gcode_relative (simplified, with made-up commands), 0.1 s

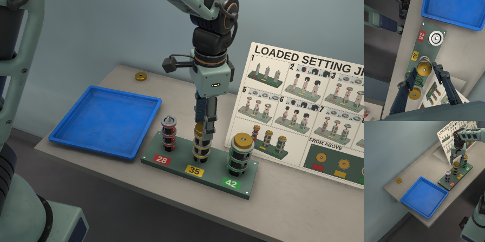R 375 -288 153, 0 -1 -100, 90 44 -1, 52. Base. Camera -133 -333 653, 70 14 -70, 22 -98 2

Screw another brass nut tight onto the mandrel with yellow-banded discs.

G91 G1 X0.5 Y-0.9 Z1.0 A0.3 B0.1 C10.8 S12.0
